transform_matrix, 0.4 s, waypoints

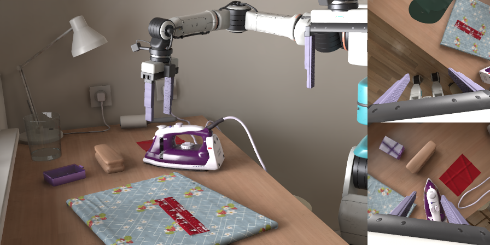R 295 -682 171, 0 -11 -99, -100 4 -1, 82. L 432 -86 326, 0 0 -100, 0 -100 0, 128. Camera 1655 267 587, -82 -52 -26, -52 85 -5
right matrix: -0.036 -0.999 0.002 0.295 -0.993 0.036 -0.112 -0.682 0.112 -0.006 -0.994 0.171; gripper: 0.082
left matrix: 1.000 0.000 0.001 0.432 0.000 -1.000 -0.001 -0.086 0.001 0.001 -1.000 0.326; gripper: 0.128

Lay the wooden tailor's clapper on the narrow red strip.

right matrix: -0.298 -0.954 0.020 0.325 -0.934 0.287 -0.215 -0.743 0.200 -0.083 -0.976 0.171; gripper: 0.095
left matrix: 1.000 0.000 0.000 0.432 0.000 -1.000 0.000 -0.086 0.000 0.000 -1.000 0.326
